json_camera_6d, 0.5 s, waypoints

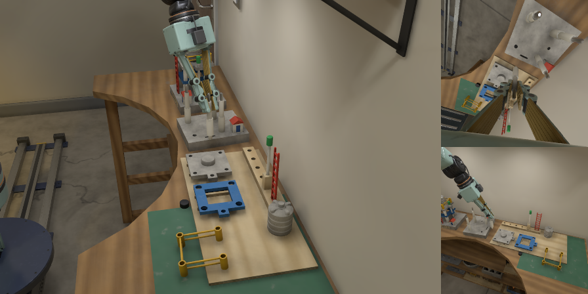R -35 -126 1351, 27 95 17, 82 -32 47, 13. Camera 772, -1 -85 -53
{"arm": {"position": [-0.035, -0.126, 1.351], "rotation": [-0.502, -0.010, 0.865, 0.822, -0.317, 0.473], "gripper": 0.013}}

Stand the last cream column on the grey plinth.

{"arm": {"position": [-0.084, -0.147, 1.401], "rotation": [-0.486, -0.039, 0.873, 0.843, -0.283, 0.457], "gripper": 0.000}}
